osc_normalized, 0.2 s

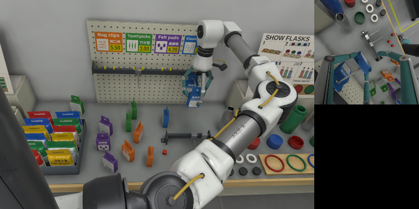R 523 -495 223, -15 2 -99, -34 94 7, 68, tips 0 -39 200, 40 23 199, -31 17 200. Base. Camera -147 -108 925, 66 -21 -72, -22 -97 9

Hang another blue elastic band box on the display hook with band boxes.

[0.139, -0.018, 0.001, 0.000, 0.000, 0.000, 0.39, 0.000, 0.000, 0.000, 0.000, 0.000, 0.000, 0.000, 0.000, 0.000, 0.000, 0.000, 0.000]
